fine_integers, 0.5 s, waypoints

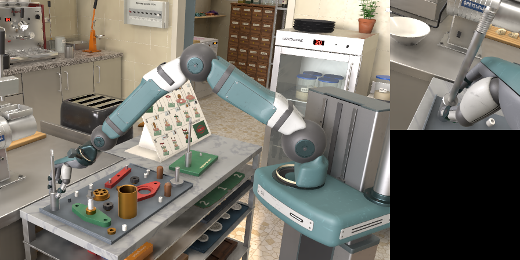R 615 -430 68, 39 15 -91, 35 -94 0, 9, tips 15 29 124, 16 64 125, 6 43 67. Base. Camera 809 715 670, -48 -82 -33, -87 49 6
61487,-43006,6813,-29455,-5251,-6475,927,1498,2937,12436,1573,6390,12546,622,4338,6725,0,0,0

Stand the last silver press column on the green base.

56517,-44507,10163,-29744,-4346,-6526,0,1728,4911,11801,1882,4392,11846,623,4340,6381,5,0,2
